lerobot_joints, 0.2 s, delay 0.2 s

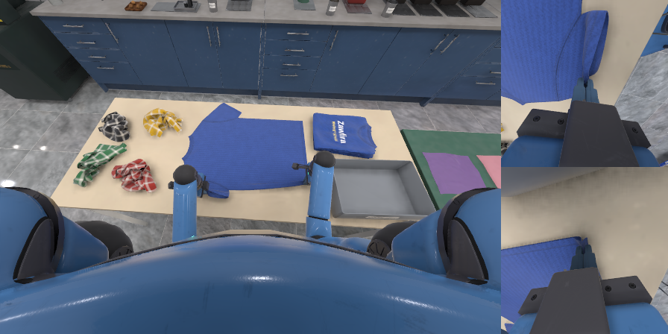R joints 11 -1 108 0 -105 83, 422 -281 34, 2 0 -100, -100 7 -2, 4. L joints 1 -14 126 0 -106 -95, 362 221 71, 11 -1 -99, -99 7 -11, 5. Torso joints 704. Base. Head 0 62. Camera 94 0 810, 47 0 -88, 0 -100 0
{"right_j1.pos": 10.9, "right_j2.pos": -1.5, "right_j3.pos": 107.8, "right_j4.pos": 0.2, "right_j5.pos": -105.0, "right_j6.pos": 82.9, "right_grip.pos": 5, "left_j1.pos": 1.3, "left_j2.pos": -13.9, "left_j3.pos": 126.2, "left_j4.pos": 0.5, "left_j5.pos": -105.9, "left_j6.pos": -95.1, "left_grip.pos": 5, "t1.pos": 703.6, "forward.pos": 0.0, "left.pos": 0.0, "turn_left.pos": 0.0, "pan.pos": 0.1, "tilt.pos": 62.0}

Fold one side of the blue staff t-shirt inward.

{"right_j1.pos": 10.7, "right_j2.pos": 0.5, "right_j3.pos": 108.0, "right_j4.pos": 0.3, "right_j5.pos": -106.3, "right_j6.pos": 83.1, "right_grip.pos": 0, "left_j1.pos": 1.1, "left_j2.pos": -9.4, "left_j3.pos": 128.4, "left_j4.pos": 1.0, "left_j5.pos": -107.3, "left_j6.pos": -94.6, "left_grip.pos": 7, "t1.pos": 703.6, "forward.pos": 0.0, "left.pos": 0.0, "turn_left.pos": 0.0, "pan.pos": 0.1, "tilt.pos": 62.0}
